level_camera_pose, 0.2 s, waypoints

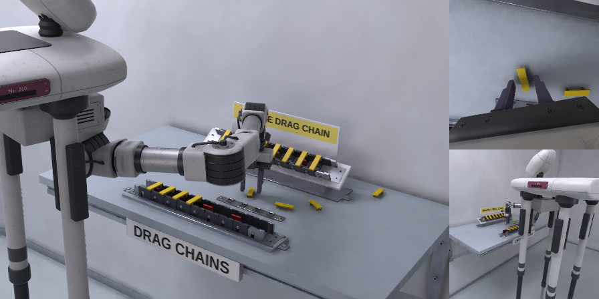R 105 800 1728, 0 100 0, 97 0 -24, 38. Base. Camera 1674, 1 37 93, 100 -4 0
R526700682500600500597500476038 B500500500

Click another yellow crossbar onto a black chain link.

R526701682500600500597500476007
